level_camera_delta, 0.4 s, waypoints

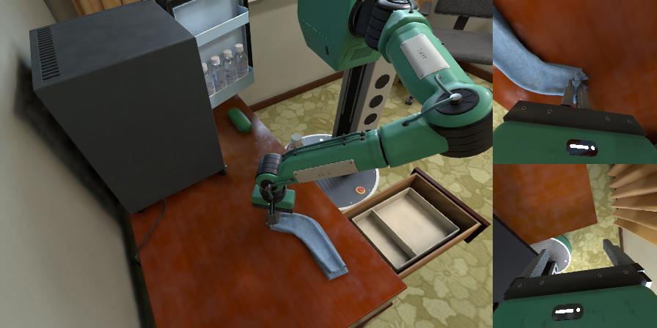R -237 509 1284, 0 100 0, -32 0 95, 110. L 20 722 422, 2 100 -1, -97 2 26, 6. Base. Camera 1498, -7 75 66, 100 9 0

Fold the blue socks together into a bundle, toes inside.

R500500500500500500500 L509487495500500500501 B500500500
